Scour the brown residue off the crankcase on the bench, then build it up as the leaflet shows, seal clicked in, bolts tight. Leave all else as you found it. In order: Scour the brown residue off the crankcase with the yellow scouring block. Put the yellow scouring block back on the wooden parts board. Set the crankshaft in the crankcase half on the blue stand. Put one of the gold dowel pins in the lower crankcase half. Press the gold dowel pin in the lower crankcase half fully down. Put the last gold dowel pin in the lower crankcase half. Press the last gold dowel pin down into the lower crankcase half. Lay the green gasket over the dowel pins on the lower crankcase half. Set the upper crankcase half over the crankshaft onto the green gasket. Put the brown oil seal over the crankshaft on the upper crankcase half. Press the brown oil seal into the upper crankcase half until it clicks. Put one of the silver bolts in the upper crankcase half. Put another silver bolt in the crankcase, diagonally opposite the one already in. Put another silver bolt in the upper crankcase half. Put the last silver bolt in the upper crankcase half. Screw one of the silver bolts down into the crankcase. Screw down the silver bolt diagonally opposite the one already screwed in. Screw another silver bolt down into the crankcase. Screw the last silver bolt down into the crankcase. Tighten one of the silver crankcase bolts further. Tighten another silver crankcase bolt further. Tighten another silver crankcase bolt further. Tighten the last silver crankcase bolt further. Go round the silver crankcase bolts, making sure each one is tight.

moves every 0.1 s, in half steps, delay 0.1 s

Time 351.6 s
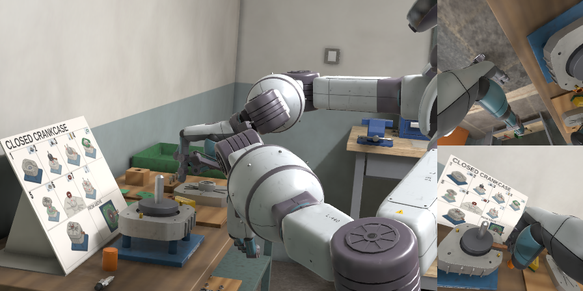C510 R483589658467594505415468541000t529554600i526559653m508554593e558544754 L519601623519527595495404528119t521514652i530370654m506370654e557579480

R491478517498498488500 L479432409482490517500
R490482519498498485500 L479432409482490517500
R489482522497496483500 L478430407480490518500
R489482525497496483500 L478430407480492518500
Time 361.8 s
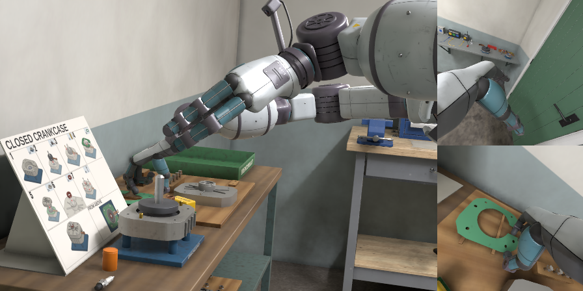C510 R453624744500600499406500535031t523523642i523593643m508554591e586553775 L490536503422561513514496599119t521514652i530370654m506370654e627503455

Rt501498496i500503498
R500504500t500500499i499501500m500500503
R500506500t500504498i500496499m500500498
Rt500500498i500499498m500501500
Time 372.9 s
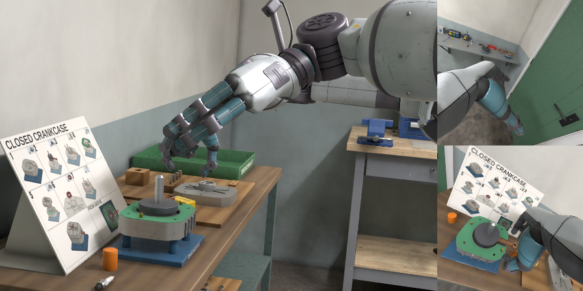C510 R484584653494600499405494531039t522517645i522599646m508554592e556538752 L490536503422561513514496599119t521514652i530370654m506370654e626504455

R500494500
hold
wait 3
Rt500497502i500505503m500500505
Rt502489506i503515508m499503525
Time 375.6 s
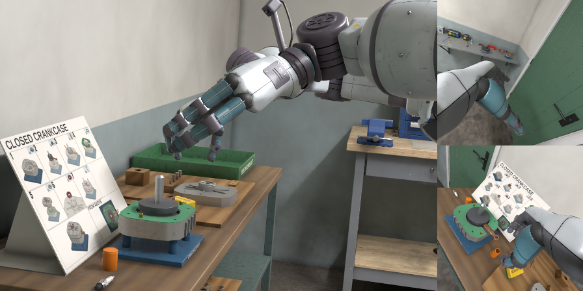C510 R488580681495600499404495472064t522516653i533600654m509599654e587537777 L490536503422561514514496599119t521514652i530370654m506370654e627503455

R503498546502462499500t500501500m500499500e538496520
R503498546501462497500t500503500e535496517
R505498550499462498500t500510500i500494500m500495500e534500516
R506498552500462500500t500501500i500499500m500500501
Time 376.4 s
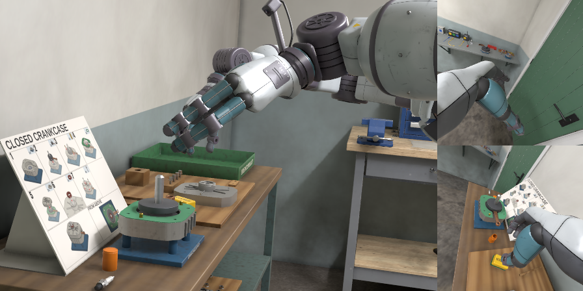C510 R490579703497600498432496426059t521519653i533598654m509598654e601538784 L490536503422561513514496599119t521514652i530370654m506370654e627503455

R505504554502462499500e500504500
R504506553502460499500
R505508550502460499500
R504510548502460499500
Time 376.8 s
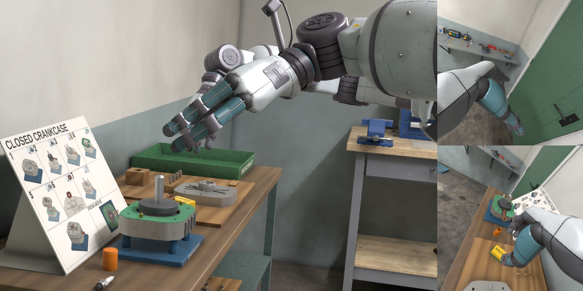C510 R491580714497600498455497411060t521518653i533598654m509598654e602540785 L490536503422561513514496599119t521514652i530370654m506370654e627503455

R504512548503462498500
R503516551503462498500
R506524561503462498500e482504492
R507532570503462498500e482504492
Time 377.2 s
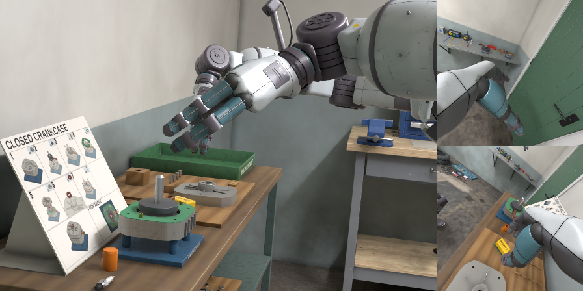C510 R492583724498600498481498402060t521518653i533598654m509598654e599543783 L490536503422561513514496599119t521514652i530370654m506370654e627503455

R507538574503462498500e479506491
R506544572503460498500
R505546566503462498500
R505548559503464498500
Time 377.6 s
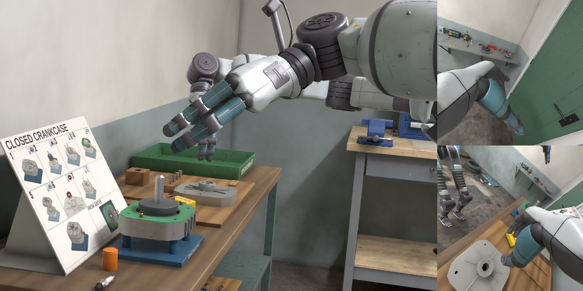C510 R493590739498600498508498400060t521518653i533598654m509598654e596545782 L490536503422561513514497599119t521514652i530370654m506370654e626504455

R505544550505468497500
R504538541505472497500
R503528530503478498500
R503522521503484498500
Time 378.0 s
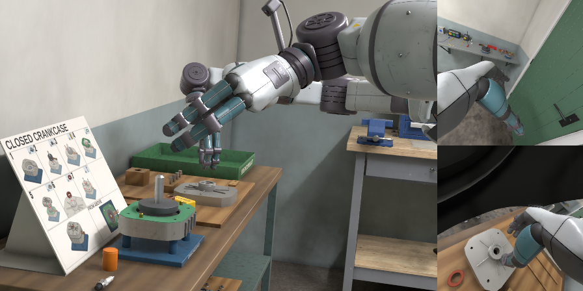C510 R495599748500600499530499404060t521518653i533598654m509598654e592548780 L490536503422561513514497599119t521514652i530370654m506370654e627503455

R501510513
hold
hold
hold
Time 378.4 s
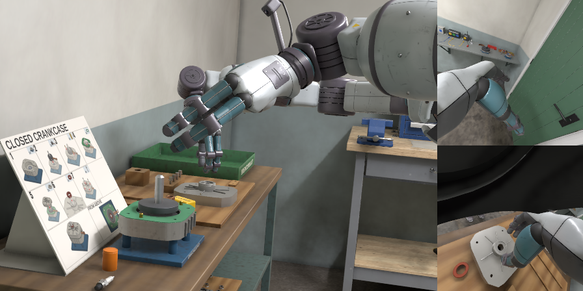C510 R495601751500600500534500406060t521518653i533598654m509598654e590548779 L490536503422561513514496599119t521514652i530370654m506370654e627503455

R505522497500498500500e505502502
R510542497e506506503
R510552497500498500500e508514502
R504544500501498502500
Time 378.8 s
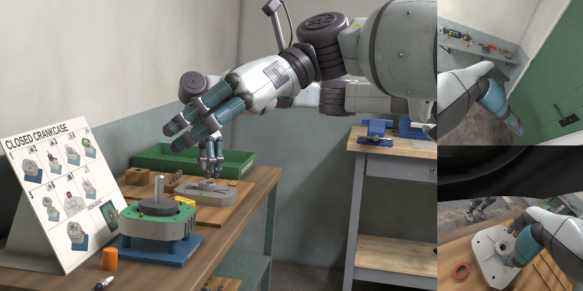C510 R496606750500600500535500406060t521518653i533598654m509598654e591549779 L490536503422561513514496599119t521514652i530370654m506370654e627503455

R502536499
R502532499
R500520500
hold
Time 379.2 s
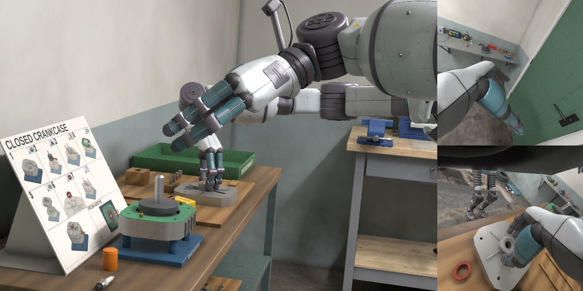C510 R496613750500600501536501407060t521518653i533598654m509598654e591552779 L490536503422561513514496599119t521514652i530370654m506370654e627503455

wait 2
R500502500
R500504500
R500508500
R500508500
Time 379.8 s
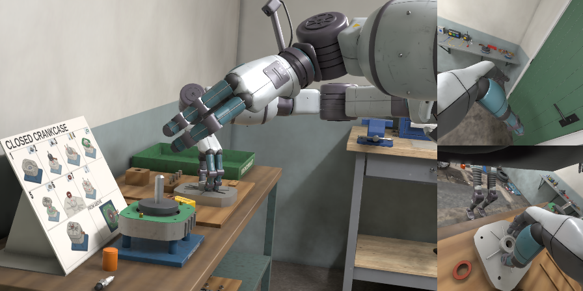C510 R496614750499600501536501407060t521518653i533598654m509598654e591553779 L490536503422561513514496599119t521514652i530370654m506370654e627503455

R502510499
R502508499
R500500500
Ri501500500
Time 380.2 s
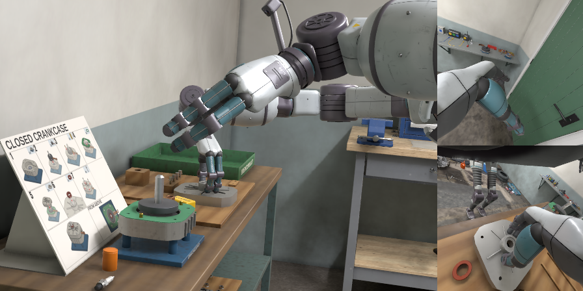C510 R496615750500600500536501407059t521518653i533598654m509598654e591553778 L490536503422561513514496599119t521514652i530370654m506370654e627503455

hold
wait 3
R500500500499500498500
Rt500504500i500496500m500496500
Rt500507500i500493500m500493500
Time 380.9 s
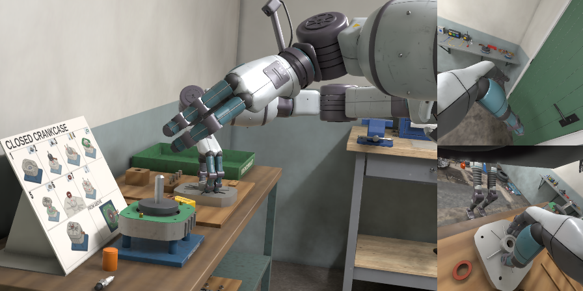C510 R496615750500600500536500407059t521518653i534598654m509598654e591553778 L490536503422561513514496599119t521514652i530370654m506370654e627503455

R500498500t500510500i500490500m500490500
Rt500511500i500489500m500489500
Rt500498500i500489500m500489500
Rt501510498i499498499m500497498
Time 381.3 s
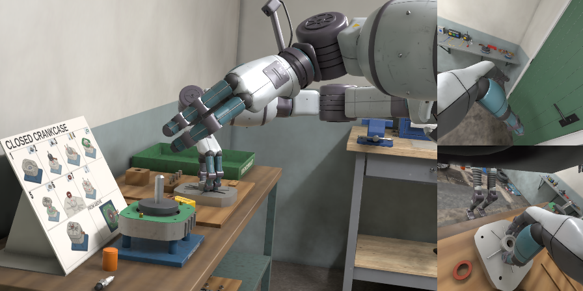C510 R496615750500600500536500407044t521524653i534588654m509589654e591553778 L490536503422561513514497599119t521514652i530370654m506370654e626503455

Rt503527493i498492497m499491495
Rt504544486i498486495m499485493
Rt505543486i498483495m499483493
Rt505543486i498479495m499479493
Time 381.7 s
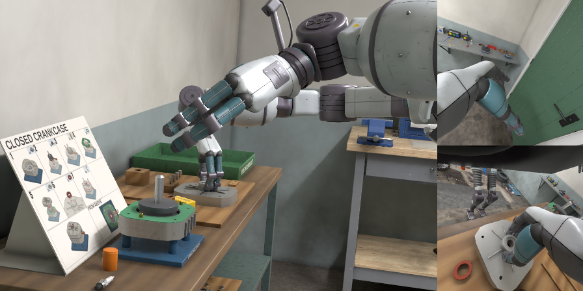C510 R496615750500600500536500407041t521526653i533587654m509588654e591553778 L490536503422561513514497599119t521514652i530370654m506370654e627503455

hold
hold
Rt504540487i498481495m498480493
Rt503534490i499484495m498484494
Rt503530492i499486496m499485495
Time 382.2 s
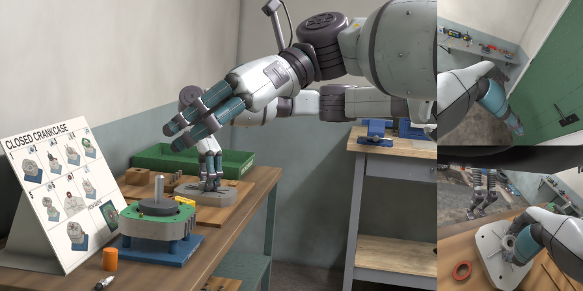C510 R496615750500600500536500407041t521526653i533587654m510588654e591553778 L490536503422561513514497599119t521514652i530370654m506370654e627503455

Rt504535490i499484496m499483494
Rt503531492i499486497m499485495
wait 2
R500478500
R498454497
R495428482498506501500t503532491i499484496m499484494
R494402464499514503500t504536489i498481495m499481493
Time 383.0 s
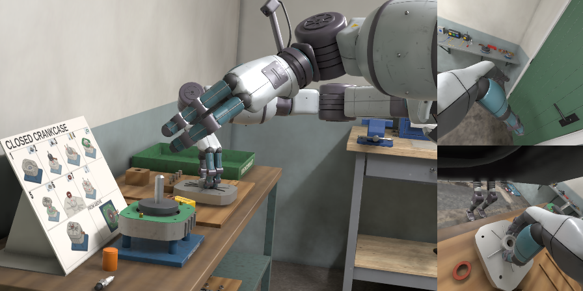C510 R496611750501600500536500407041t521527653i533588655m509588655e591553778 L489536504422561513514497599119t521514652i530370654m506370654e627503455

R491394448501520502500t504540487i498479494m498479492e504464507
R488390438500524500500t505542485i498478493m498478491e500460504
R485398433499526498500e498468501
R484400431500526500500e496466500
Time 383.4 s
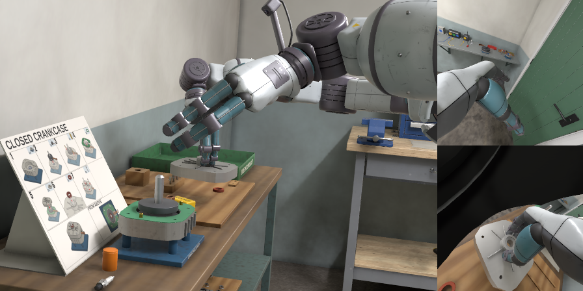C510 R494592739500600500522500402041t521527653i533588655m509588655e591547779 L490536503422561513514497599119t521514652i530370654m506370654e627503455

R483406425498526501500e492468498
R482414418498528501500e488470495
R482428414498530501500e487476493
R482442414500534500500e487482493
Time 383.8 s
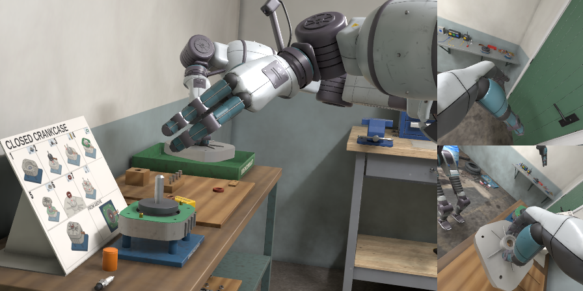C510 R490575724500600500502500400040t522527653i534588655m509588655e590541779 L489536503422561513514497599119t521514652i530370654m506370654e626503455

R482456414498536501500e494484497
R482468414498538501500e494484497
R481478412498538501500e490484494
R481484408498538501500e480486488
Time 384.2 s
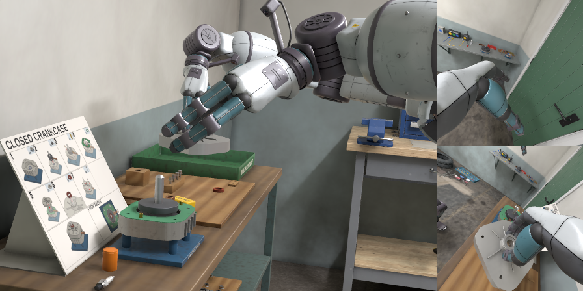C510 R486569707501600500477500403040t522527653i534588655m509588655e587537778 L489536503422561513514497599119t521514652i530370654m506370654e626504455

R479488404499538503500e476486486
R478490402501540502500e472484483
R479492404498540501500e471480482
R482492409498538501500e470480480
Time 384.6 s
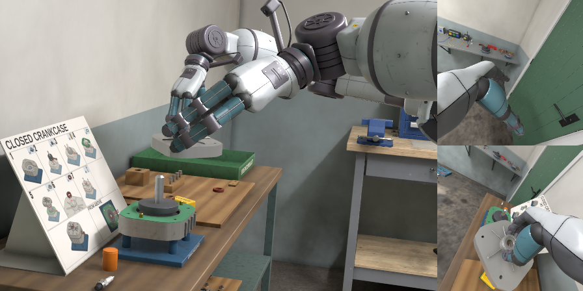C510 R481568688501600501451501413040t522527653i534588655m509588655e582534775 L489536503422561513514497599119t521514652i530370654m506370654e626504455

R484492417499538503500e469478478
R483492420501538502500e465476474
R480496410499538503500e455472464
R475496397499536503500e440474449
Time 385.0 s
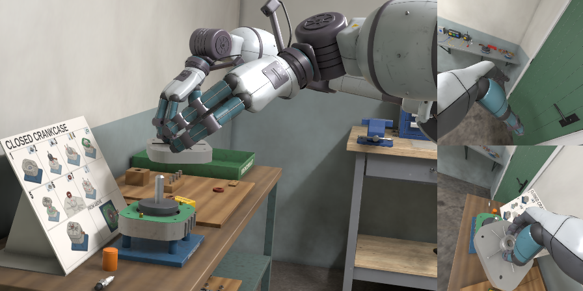C510 R477569671501600500430501429040t522527653i534588655m509588655e575530770 L489536503422561513514497599119t521514652i530370654m506370654e626504455

R474498391501536502500e432476439
R476498395500534500500e431478433
R480496410499532503500e445474442
R484494431499528503500e456478449
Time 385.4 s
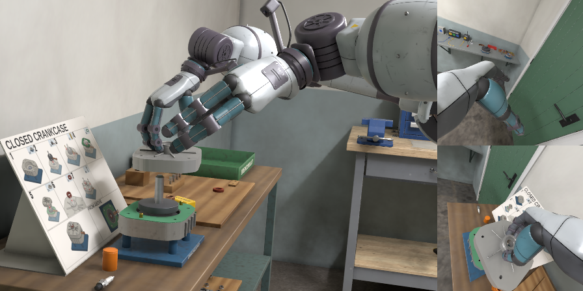C510 R472570650501600500414501448040t522527653i534588655m509588655e562525758 L489536503422561513514497599119t521514652i530370654m506370654e626504455

R492496452501520502500e467488461
R492494465501514502500e473494467
R495494482e486496483
Re498492497
